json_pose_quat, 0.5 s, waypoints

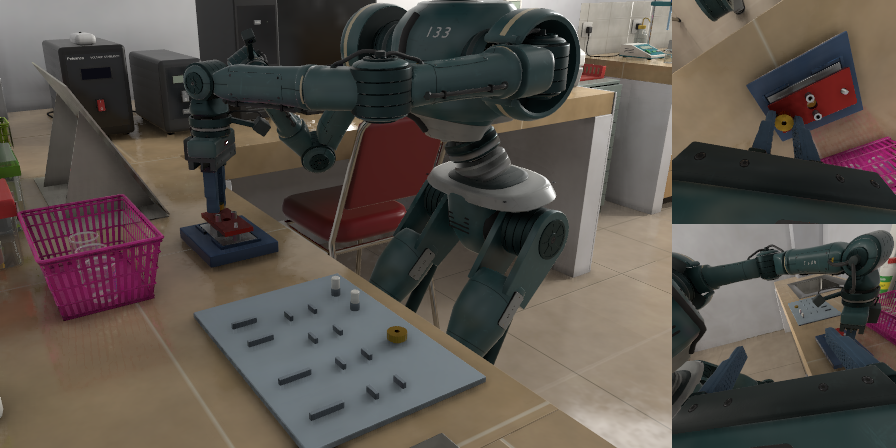R 338 -153 215, 12 97 -20, 99 -12 3, 110. L 524 -37 68, 1 0 -100, 65 76 1, 24. Base. Camera 890 946 421, -49 -79 -36, -85 53 -1
{"right": {"position": [0.338, -0.153, 0.215], "rotation": [0.412, -0.574, -0.522, -0.478], "gripper": 0.110}, "left": {"position": [0.524, -0.037, 0.068], "rotation": [0.006, 0.345, 0.939, 0.002], "gripper": 0.024}, "base": [0.000, 0.000, 0.000]}

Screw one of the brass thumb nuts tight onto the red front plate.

{"right": {"position": [0.338, -0.152, 0.215]}, "left": {"position": [0.523, -0.036, 0.065], "rotation": [0.005, -0.174, 0.985, 0.001], "gripper": 0.039}}
